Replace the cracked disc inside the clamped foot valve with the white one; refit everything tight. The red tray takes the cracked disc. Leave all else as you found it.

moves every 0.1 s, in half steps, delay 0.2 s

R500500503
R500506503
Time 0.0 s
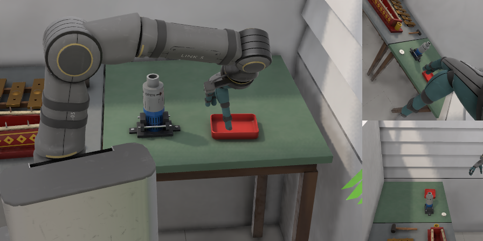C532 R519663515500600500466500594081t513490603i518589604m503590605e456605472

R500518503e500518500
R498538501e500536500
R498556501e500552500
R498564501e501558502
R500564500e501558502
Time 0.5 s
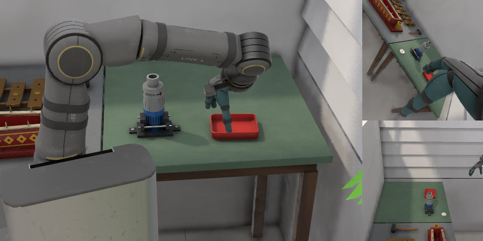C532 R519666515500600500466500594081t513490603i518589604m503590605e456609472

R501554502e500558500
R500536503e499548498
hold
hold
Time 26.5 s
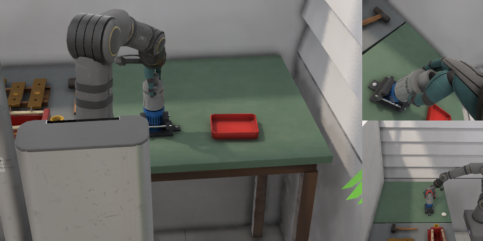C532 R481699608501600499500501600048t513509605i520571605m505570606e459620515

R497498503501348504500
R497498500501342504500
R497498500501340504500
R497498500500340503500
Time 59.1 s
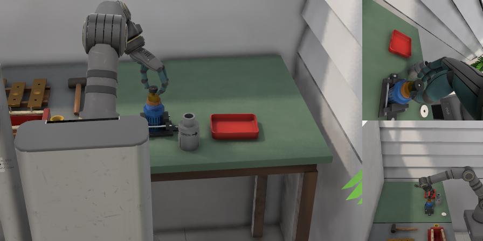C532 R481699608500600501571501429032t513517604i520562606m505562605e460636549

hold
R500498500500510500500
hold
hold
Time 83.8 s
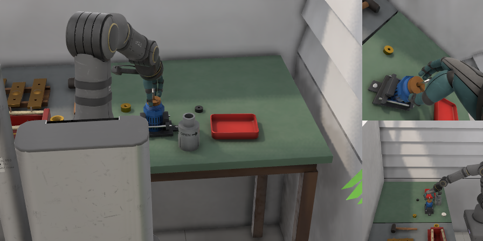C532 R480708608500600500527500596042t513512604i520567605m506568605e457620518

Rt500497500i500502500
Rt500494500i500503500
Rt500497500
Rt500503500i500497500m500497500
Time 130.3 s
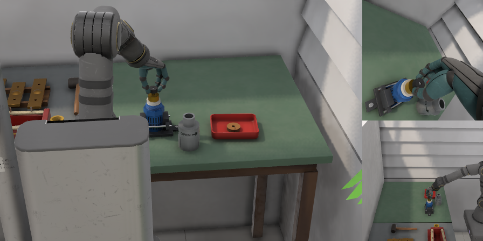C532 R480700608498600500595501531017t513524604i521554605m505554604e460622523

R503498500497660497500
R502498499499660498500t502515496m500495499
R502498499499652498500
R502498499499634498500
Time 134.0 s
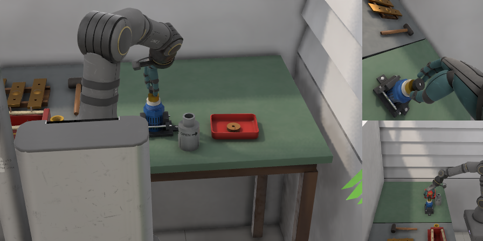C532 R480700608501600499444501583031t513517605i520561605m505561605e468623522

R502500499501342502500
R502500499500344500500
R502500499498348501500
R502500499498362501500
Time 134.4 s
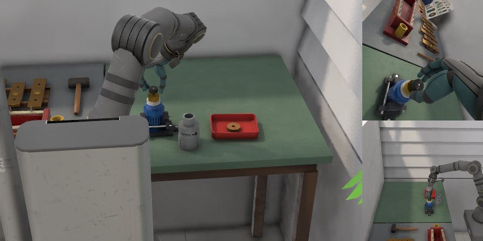C532 R480700608500600500401500511031t513517605i520561605m505561605e481633537

R502500499498386501500
R500500500499426498500
R500500500499462498500
hold
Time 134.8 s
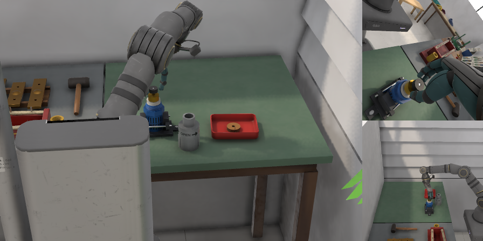C532 R480700608500600500413500451031t513517605i520561605m505561605e483644549

R500500500500496500500
hold
hold
R500498500t500502500
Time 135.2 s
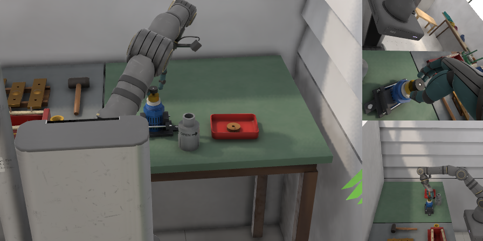C532 R480700608500600500419500442031t513517605i520561605m505561605e482645550

Rt500507500i500496501m500496501
hold
Rt500506500i500495500m500495500
Rt500505500i500493500m500494500
Rt500499500i500493500m500494500
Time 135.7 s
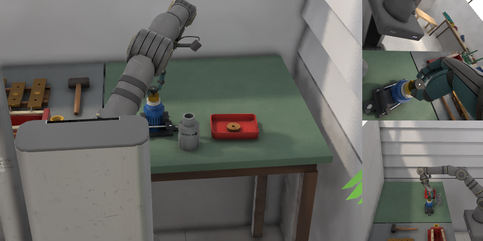C532 R480700608500600500419500442022t513522605i520557606m505557606e482645550

Ri499496500m500497500
Rt501514496i498494498m500495497
Rt503528490i498490496m500490495
Rt504534485i498485494m500486493
hold
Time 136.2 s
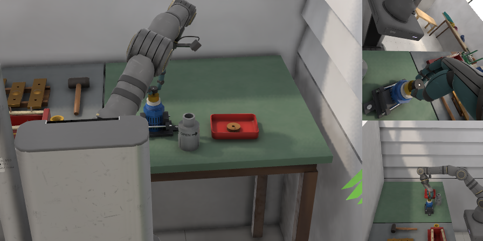C532 R480700608500600500419500442018t513523605i520554606m505554605e482645550

R499500498500520500500t504532485i497484494m499485493
R499500498500550500500
R499498498500586500500
R499498498500614500500
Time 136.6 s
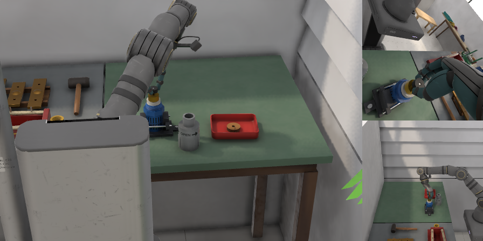C532 R480700608500600500416500445015t512525604i522553605m505553605e483644549

R497498500500634500500
R498498501500642500500
R498498501501646502500
R498498501501646502500
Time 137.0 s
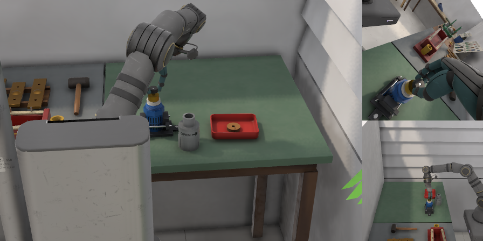C532 R480700608500600500401501512015t512525604i521552605m505553605e481633537

R498500501501648502500
R500500500500648500500
R500498500500640500500
R501500502500628500500
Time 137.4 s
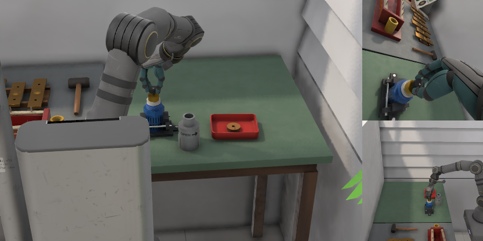C532 R480700608500600500439500579015t512525604i521552605m505553605e470623523

R501500502500616500500
R501500502502604499500
R501498502503594500500
R500498500503586500500
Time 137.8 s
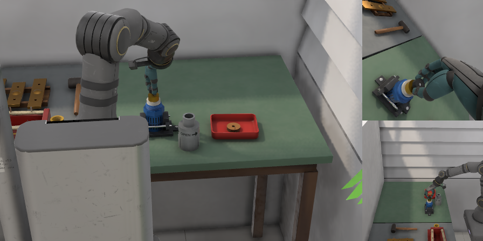C532 R480700608500600498502502600015t512526604i522553605m505553605e460620515

R498500501503584500500t506531485i496484493
R501500502502590499500
R501498502502598499500
R503498503500610497500
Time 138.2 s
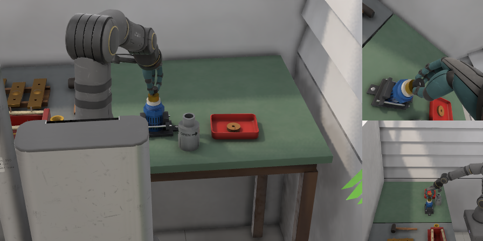C532 R480700608499600499547501588015t513526604i521553605m505554605e457620514

R503498503500624497500
R503498503500636497500
R503498503502644496500
R503498500500646497500
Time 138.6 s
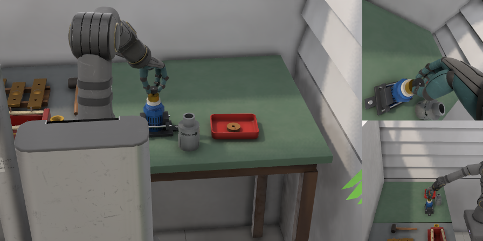C532 R480700608499600499586501552015t514526604i521554605m505553605e460621522

R503498500500646497500e522558614
R503498500499642498500t502531485i496483493
R503498500499634498500
R503498497500618500500
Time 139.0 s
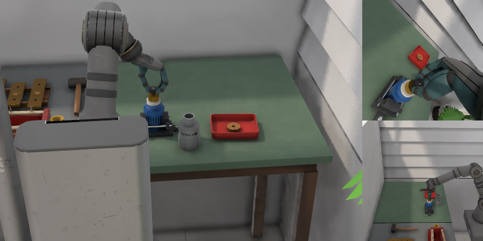C532 R480700608500600501597500476015t514526604i521553605m505553605e463629540

R502498496500602500500
R500498497498582501500t509531486i498484494
R499498496498564501500
R497498497498544501500t513532486
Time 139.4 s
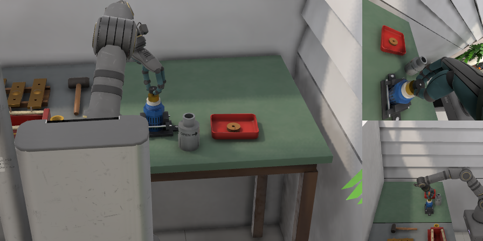C532 R481700608501600501564500423015t507525604i519552605m505554605e465638551

hold
Rt517532486
hold
R497498497t518532485
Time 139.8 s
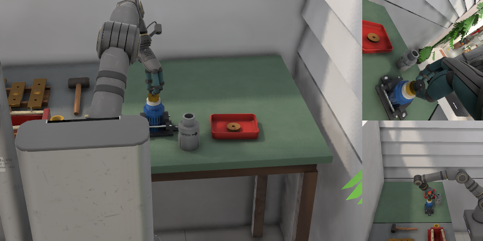C532 R481700608501600500544499410014t504526603i519551604m505554605e465641553

hold
Rt514525491i498490497m499488495
Rt505509498i499496499m500496498
R497498497500498503500t500499500i500501500m500501500
R497498497500496503500t500499500m500501500
Rt500499500i500502500m500502500
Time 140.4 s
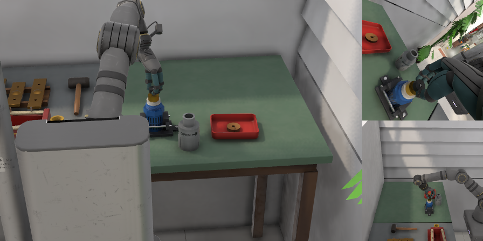C532 R481700608501600500544499410017t503524604i520552605m506555605e465641553

R499498498501494502500t500499500i500502500m500502500
R500496500501490502500t502494500i500506500m500506500
R500486500500474500500t505489500i500513500m500510500
R500474500500452500500t507485501i500517500m500515500
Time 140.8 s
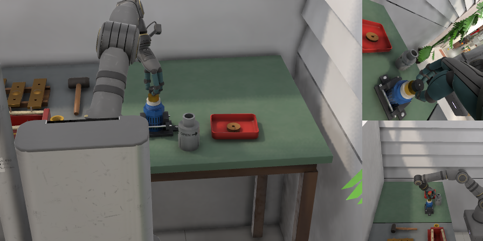C532 R480700608500600500548500412025t504520604i520557605m506559605e465640553

R505462496500418500500t506484501i500518500m500517500e492450444
R512454490500388500500t504483500i500516500m500518500e492430413
R532456476500368500500t503485500i500514501m500516500
R551462461500358500500t502489499i500507500m500509499
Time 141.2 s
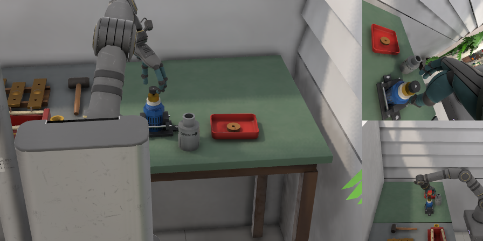C532 R481694607500600501581501441065t511501605i520578606m506579606e464634546

R569480445499354498500i500505500
R580498436499354498500t500498500m500501500
R580518434499360498500
R575532437500366500500
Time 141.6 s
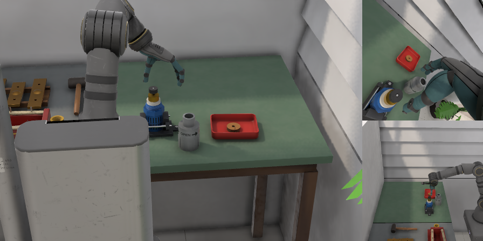C532 R490691600499600500600501506080t513493604i520586605m506586605e460621521

R562538449502382499500
R547536466503398497500
R533534478503414497500
R527534485503422497500
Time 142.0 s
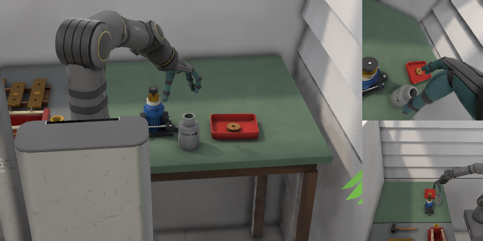C532 R500696591498600499574502568080t512493604i520586605m506586605e454619506

R521536488502426499500
R515536493502430499500
R509526498502446496500
hold
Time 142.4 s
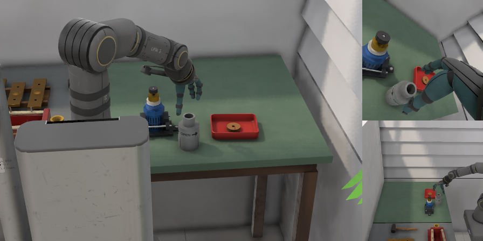C532 R504702589499600500540501592080t512493604i520586605m506586605e458619506

R503504503502484499500
R501502502500494500500
hold
hold
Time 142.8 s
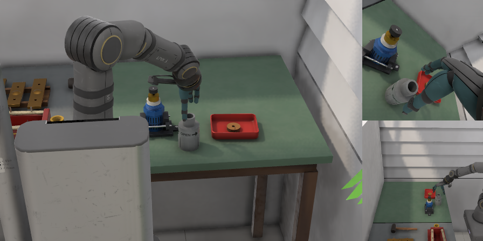C532 R504704589500600500527500596080t512493604i520586605m506586605e460619508

hold
R500518503t500505500i500497500m500496500
R500538503t500510500i500492500m500490500
R498564504t500505500i500490500m500490500
R500578503t500504500i500497500m500495500
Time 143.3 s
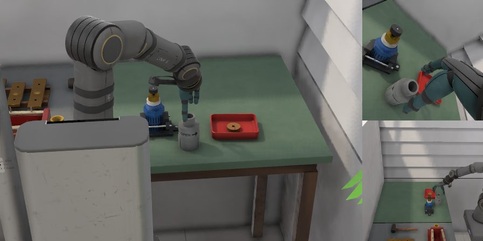C532 R504706589500600500526500596071t513498605i520582606m506582605e460620509

R498574501t500503500i500497500m500497500
R500560500t500508501i500499500m500497500
R500536500t500501500i500500499m500499500
Rt500503500i500500499m500498500
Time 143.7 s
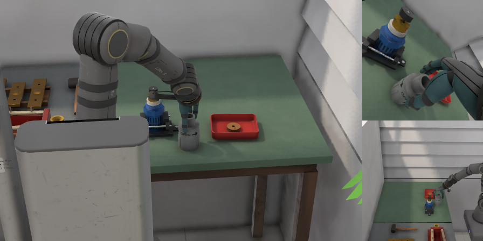C532 R504717589500600500526500596060t513503605i520576606m506575605e462621516

Rt501512499i500495500m499493499
Rt500501500i500498501m500499500
R500500500t500496499i500499500m500502500
Ri500501500m500503500
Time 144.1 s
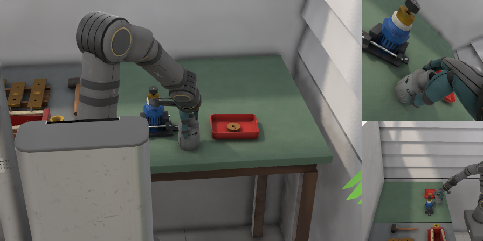C532 R504720589500600500527500596052t513509605i520573606m505573605e463621518

hold
Rt500499500i500501500m500501500
Rt500507500i500496500m500495500
hold
Ri500496500m500495500
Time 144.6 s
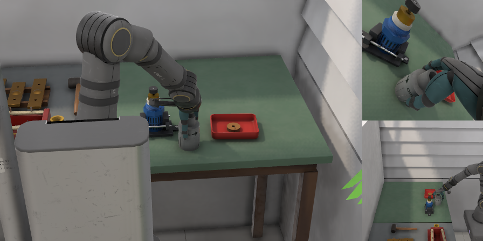C532 R504720589500600500526500596057t513505604i520574605m505575605e463621518

Rt500501500i500500499m500499500
Rt501511500i500496500m500495499
Rt501521498i499491500m500491499
Rt502528495i499487499m500487497
Ri499487499
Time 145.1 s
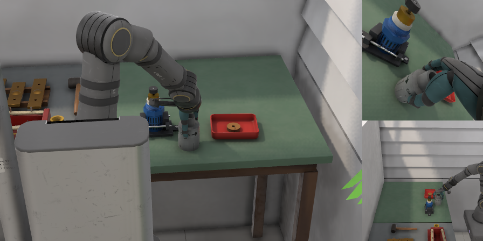C532 R504720589500600500526500596049t513510605i520571605m505572605e463621518

R501488502500488500500i499486498m500485497
R500468503500468500500
R499434506500438500500t501526494
R495398507500408500500
R486368511500386500500
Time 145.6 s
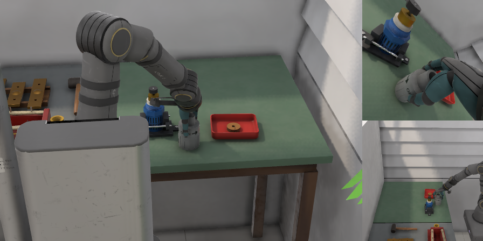C532 R504717589500600500518500598048t513510605i520571605m505571605e463621517

R474352516500374500500
R457354530497368500500
R437364547497366500500
R417392563497366500500
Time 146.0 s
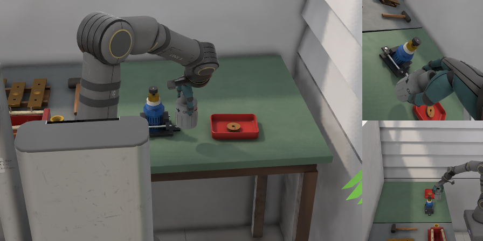C532 R501694592500600501451499587048t513510604i521570605m506571605e465621518

R398426577498366501500
R401466575500376503500
R419500562500394503500e511556600
R445518540500424503500
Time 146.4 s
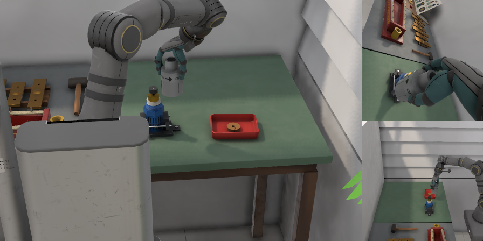C532 R489681601501600500409501540048t512510604i521570605m506571605e468627533

R471518521501456502500
hold
hold
hold
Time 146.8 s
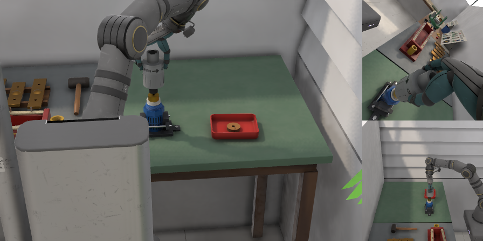C532 R480683608500600500400500500048t512510604i521570605m506571605e469633543

hold
R501516502500486500500
R503536500500472500500t503527494i498487499
R503558500500454500500
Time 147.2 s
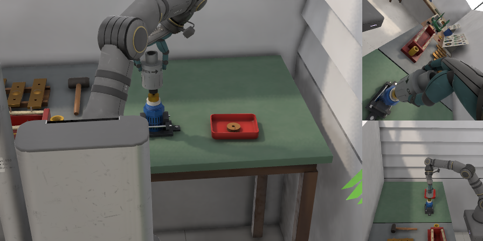C532 R480684608500600500400500496048t512510604i521570605m506571605e469633543

R501568502500444500500
R501562502500438500500
R498552501500438500500
R500540500500442500500
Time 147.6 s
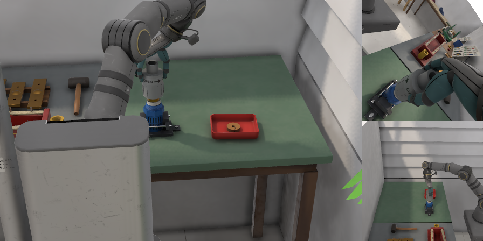C532 R481694608500600500406500467048t514510604i520571605m505571605e471638549

R500530500500450500500
R500520500500466500500
hold
R500502500500492500500
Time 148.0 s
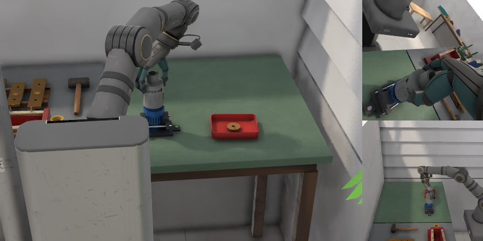C532 R480699608500600500417500445048t514510604i520571605m505571605e471643554

Rt500527494m500487497
hold
hold
R500502500500520500500
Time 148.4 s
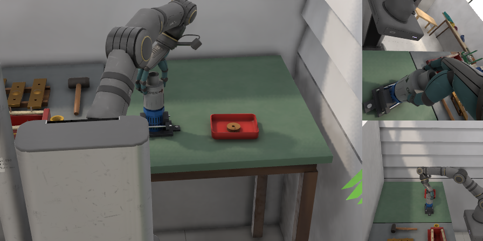C532 R480699608500600500419500442048t514510604i520571605m505571605e471644554

R500502500500542500500
R500502500500576500500t499527494
R500502500500602500500
R500502500498624501500
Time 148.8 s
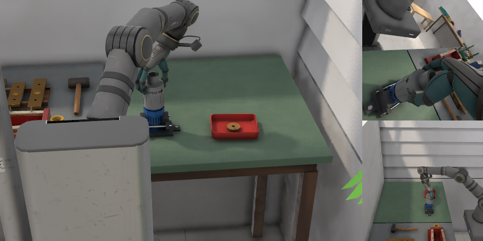C532 R481699608500600500410500456049t513510604i520571605m505571605e471641552

R500502500498638501500e472428419
R500502500498646501500
R500502500500650500500
R500502500500652500500
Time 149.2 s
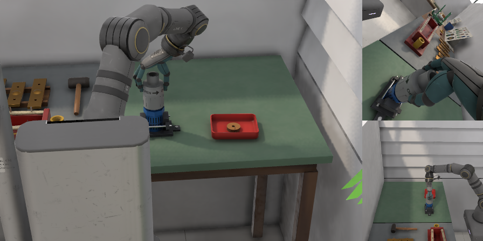C532 R480699608500600500406501533049t512509604i520570605m506571605e468631541

R500502500501650502500
R500502500501644502500
R502502499500636500500
R502502499500622500500
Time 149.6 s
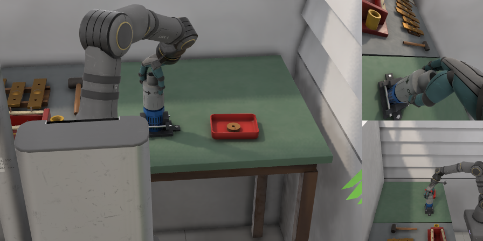C532 R480699608500600499451501587048t511510604i520570605m506571605e461622524

R501502502502604499500t504527495i499487499m499486498
R501500502503590500500
R501500502503584500500
R498502501500582500500
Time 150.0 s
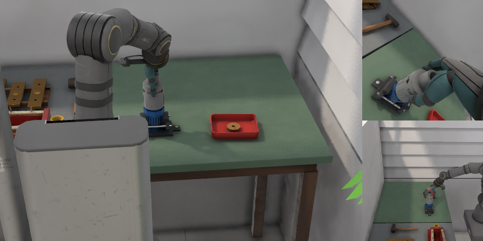C532 R480699608500600499516501599048t512511604i521571605m505572605e458620514

R500502503500584500500
R500502503500586497500
R501502502500600497500
R503500503500618497500
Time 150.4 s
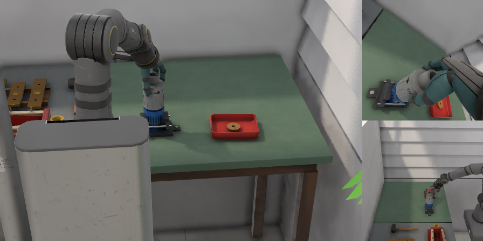C532 R480699608499600500557501582048t512511604i521571605m505572605e457620514

R503500503500636497500
R503500503500644497500
R501500502499648498500
R503500500499650498500
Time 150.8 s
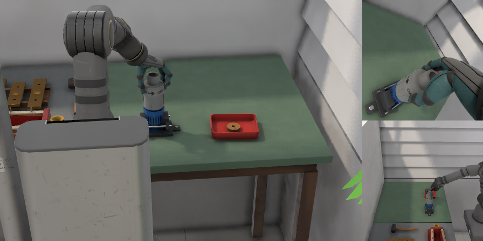C532 R480699608499600501597501525048t512510605i521571605m505572605e454622524

R503500500499650498500
R500502500497650500500
R500502500497640500500
R500500500497626500500
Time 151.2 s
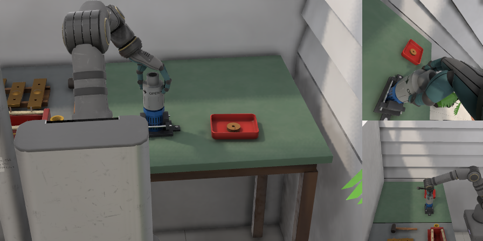C532 R480699608500600501584501446048t512510605i521571605m505571605e451630542

R500500500497594500500
R500500500497556500500
R500500500498526501500
hold
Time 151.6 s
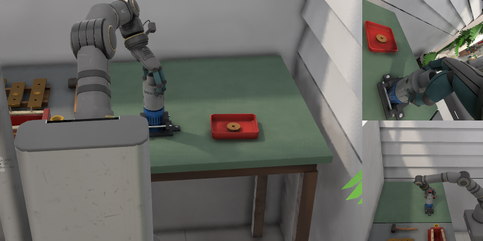C532 R480699608501600500550500414048t512510605i521571605m505571605e452640553

hold
Rt504527494i497486498m501486497
Rt503519497i498490499m501490498
R500500500500498500500t500506500i500497500m500497500
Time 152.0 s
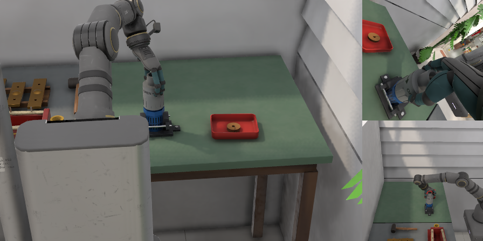C532 R480699608500600500547500412049t513510605i520571605m505571605e453641554

R502500499500496500500t499500500i501500500m499501500
R502500499500494500500t499499500i501501500m499501500
R502502499500486500500t499499500i500502500m500502500
R502500499500462500500t499498500i500503500m500503500
